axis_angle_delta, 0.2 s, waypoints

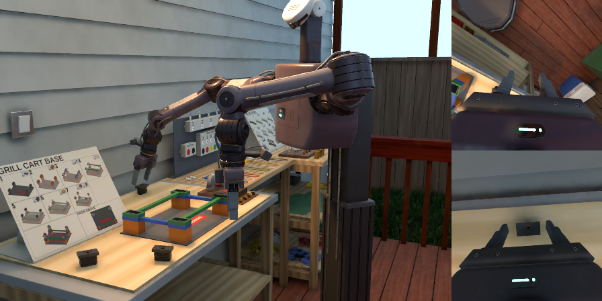R 529 -629 72, 24 -24 -94, -69 -72 0, 81. L 438 303 196, 0 0 -100, 25 97 0, 52. Base. Camera 837 1401 564, -32 -93 -18, -94 33 0

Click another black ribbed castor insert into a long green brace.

right position: 0.0 0.0 0.1
left position: 0.0 0.0 0.0; rotation: -0.05 0.42 -0.91 0.7
base: 0.0 0.0 0.0
